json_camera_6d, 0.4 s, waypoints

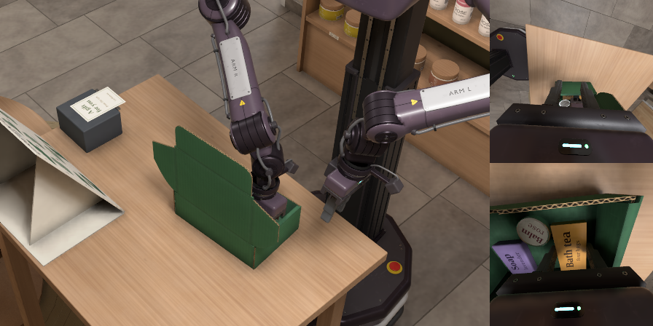R 21 150 1750, -12 76 64, 75 49 -44, 55. L 179 96 1603, -23 69 68, -63 43 -65, 36. Base. Camera 1385, 3 -70 -72
{"right": {"position": [0.021, 0.150, 1.750], "rotation": [0.650, -0.426, 0.630, 0.751, 0.490, -0.443], "gripper": 0.055}, "left": {"position": [0.179, 0.096, 1.603], "rotation": [0.744, 0.578, -0.334, -0.626, 0.431, -0.650], "gripper": 0.036}, "base": [0.000, 0.000, 0.000]}

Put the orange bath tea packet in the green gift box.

{"right": {"position": [0.020, 0.153, 1.755], "rotation": [0.649, -0.426, 0.630, 0.751, 0.490, -0.442], "gripper": 0.065}, "left": {"position": [0.179, 0.096, 1.603], "rotation": [0.745, 0.578, -0.334, -0.626, 0.431, -0.649], "gripper": 0.050}, "base": [0.000, 0.000, 0.000]}
